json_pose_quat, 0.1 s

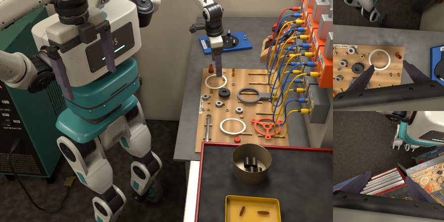R 330 -230 450, 0 0 -100, 0 100 0, 128. L 261 456 74, 4 10 -99, -68 73 4, 105. Base. Camera 944 -629 954, -51 55 -66, 77 63 -7
{"right": {"position": [0.330, -0.230, 0.450], "rotation": [0.000, 0.000, -1.000, 0.001], "gripper": 0.128}, "left": {"position": [0.261, 0.456, 0.074], "rotation": [0.037, -0.362, 0.931, 0.037], "gripper": 0.105}, "base": [0.000, 0.000, 0.000]}

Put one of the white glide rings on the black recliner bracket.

{"right": {"rotation": [0.000, 0.000, -1.000, 0.000]}, "left": {"position": [0.274, 0.425, 0.061], "rotation": [0.040, -0.358, 0.932, 0.041]}}
